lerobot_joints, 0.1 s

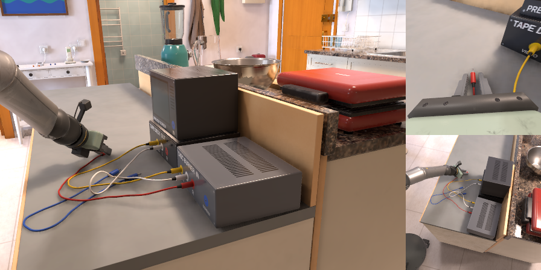R joints 37 59 12 69 -94 16 -86, 732 -449 17, 58 -54 -61, -69 -73 -1, 24. Torso joints 421. Base. Camera -258 -346 370, 87 -38 -31, -41 -91 -2
{"j1.pos": 36.8, "j2.pos": 58.6, "j3.pos": 11.8, "j4.pos": 69.4, "j5.pos": -93.9, "j6.pos": 16.2, "j7.pos": -85.9, "grip.pos": 22, "t1.pos": 421.2, "forward.pos": 0.0, "left.pos": 0.0, "turn_left.pos": 0.0}

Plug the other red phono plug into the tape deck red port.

{"j1.pos": 36.7, "j2.pos": 58.6, "j3.pos": 11.8, "j4.pos": 69.4, "j5.pos": -94.1, "j6.pos": 16.2, "j7.pos": -85.7, "grip.pos": 22, "t1.pos": 421.2, "forward.pos": 0.0, "left.pos": 0.0, "turn_left.pos": 0.0}
